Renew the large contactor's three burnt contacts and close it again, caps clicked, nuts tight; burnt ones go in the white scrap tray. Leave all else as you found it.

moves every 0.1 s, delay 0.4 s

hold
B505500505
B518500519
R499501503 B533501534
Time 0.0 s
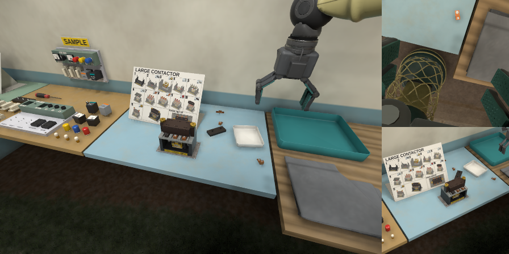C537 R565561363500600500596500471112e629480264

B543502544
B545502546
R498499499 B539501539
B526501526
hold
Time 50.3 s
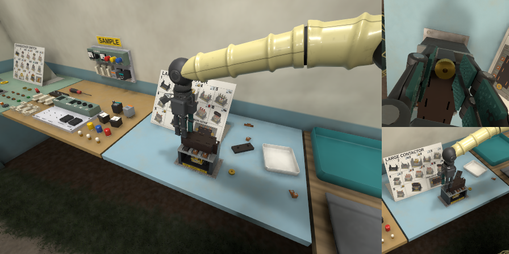C537 R494604387500600500560500580034e590510326

R500500500501556500500e474475485
R500499499501557500500
R499499499500556500500e469476484
R500499500500556500500
R500500501501556500500e465480483
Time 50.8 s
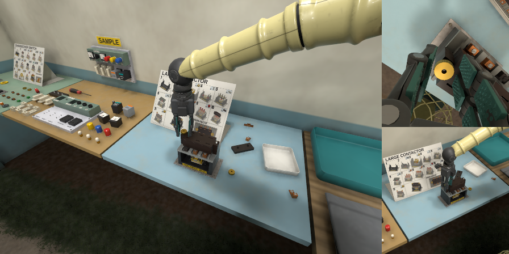C537 R494605387500600500599500487034e579497319

R500499500501555500500
R500499499500546500500
R500499500500535500500e475491488
R500500500500520500500
R500500500501507500500
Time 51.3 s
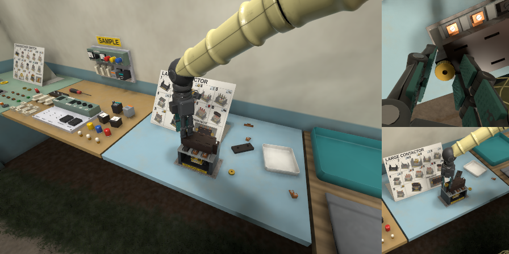C537 R494605387500600500534500406034e561484310

hold
hold
R500500500500494500483
R500500500499485500500
R500500500499468500500e526509512
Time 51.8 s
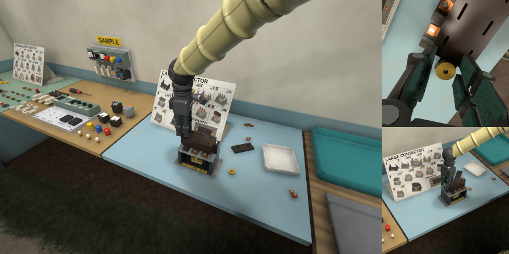C537 R494604387500600500479500402034e549479304

R500500500500452500500
R501500500500445500500e540519518
R500500500499443500495
R500500500499443500500e538524519
R500500500499443501500
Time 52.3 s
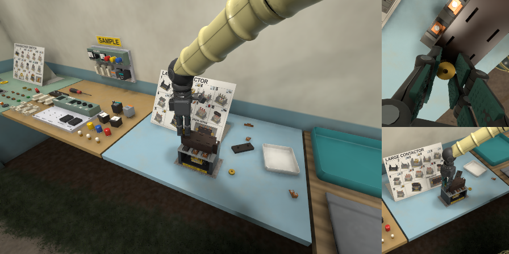C537 R494604387501600500505500400021e555481307

R500500500499444501500e534527517
R500500500499444500500
R500500500499444500500e527528515
R501500500499443500500
R501500500499444500500e523528514
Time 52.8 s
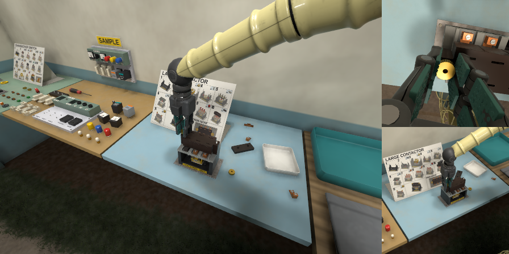C537 R493604387501600500591500458021e575492316

R501500500499446500500
R501500500499447500500e517526511
R501500500499447500500
R501500500499446500500e514526510
R500500500499446500500
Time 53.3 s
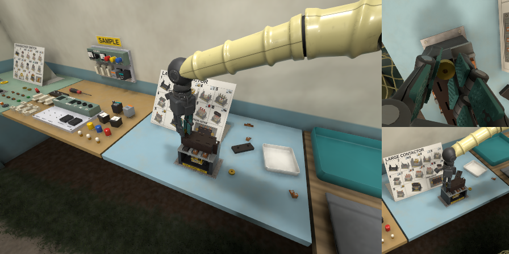C537 R494604387501600500580499560021e588507324

R500500500499448500500e511523508
R500500500499448500500
R500500500499448500500e508521507
R500500500499448500500
R500500500499449500500e506520506
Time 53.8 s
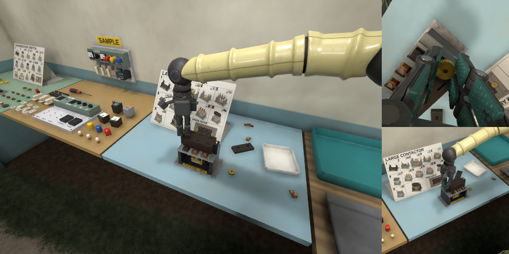C537 R493604387500600500490500600021e596520330

R500500500499449500500
R500500500499449500500e505518505
R500500500500448500500e506519505
R500500500500450500500
R500500500499456500500e502513504
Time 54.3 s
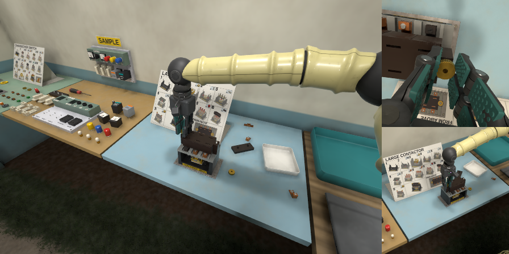C537 R493604387500600500411500546021e600531333

R500500500499465500500
R500500500500480500500
R500500500500494500500
R500500500500499500500
hold
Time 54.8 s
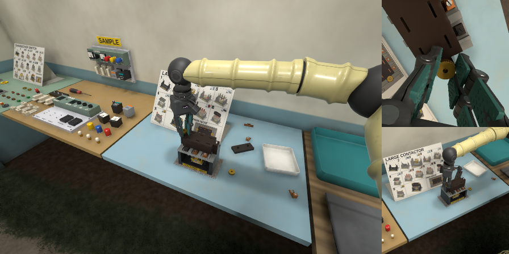C537 R494604387500600500410500456021e602540336

hold
hold
hold
hold
R500500500500506500513
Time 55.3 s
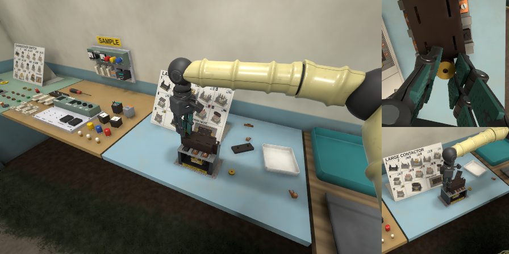C537 R494604387500600500420500440021e602541336

R500500500500515500500
R500500500500531500500e498492498
R499500499500544500500
R499500499500550500500e497485496
R499499499501552500500e497485496
R500500500501552500500
R500500500500551500500e495482494
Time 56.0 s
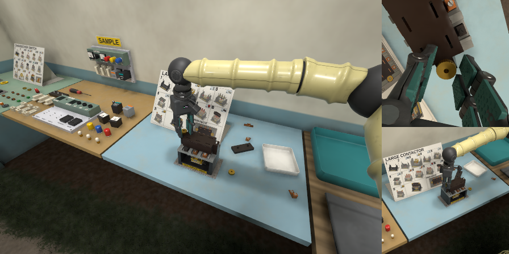C537 R494604387500600500405500470034e602539335

R500499500500551500500
R500500500501551500500e494482494
R500499500501551500500
R500499500500553500500e492480493
R500499500500553500500
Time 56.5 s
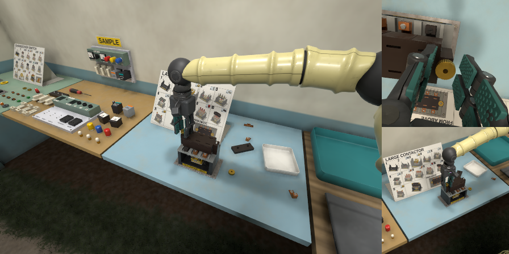C537 R493604387500600500422501563034e599529333

R500500500501554500500e490479492
R500499500501554500500
R500500499500553501500e487477491
R499499500500554500500e486477490
R499499500501554500500
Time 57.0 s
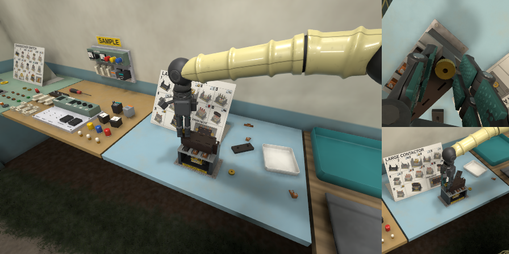C537 R494604387501600500512500599034e595518329

R500499500501556500500e481474487
R500499499500556500500
R501500500500556500500e477475486
R500500500501556500500
R499499500501556500500e472476484
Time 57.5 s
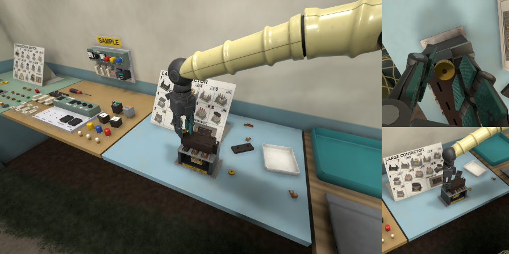C537 R493604387500600500592500540034e586505323

R499499499500556500500
R500500500500556501500e467478483
R500499500501556500500e466479483
R500499500501555500500
R500500500500546500500
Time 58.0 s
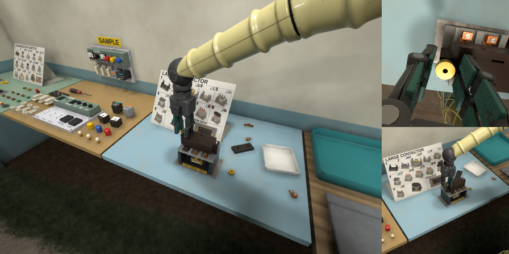C537 R493604387500600500578500438034e573491316

R500500500500535500500e475491489
R500500500500520500500
hold
hold
R500500500500500500500
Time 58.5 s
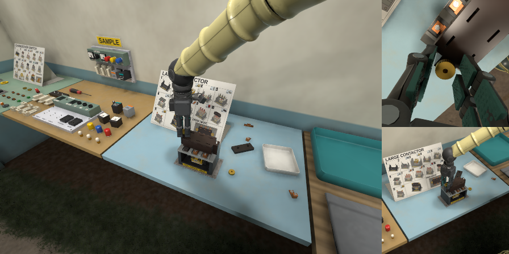C537 R494605387500600500492500400034e554481306

hold
R500500500500499500483
R500500500500494500500
R500500500500487500500
R500500500500471500500e522507509
R500500500500454500500
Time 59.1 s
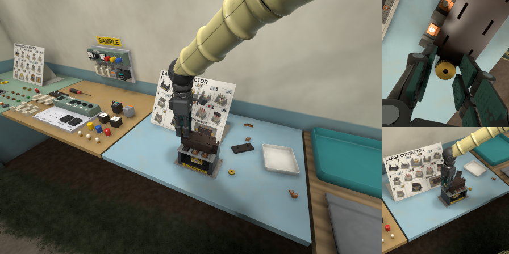C537 R494605387500600500480500402033e550479305

R500500500500445500495e539518518
R500500500500443500500
R500500500499443500500e538524518
R500500500499444500500
R500500500499444500500e534528517
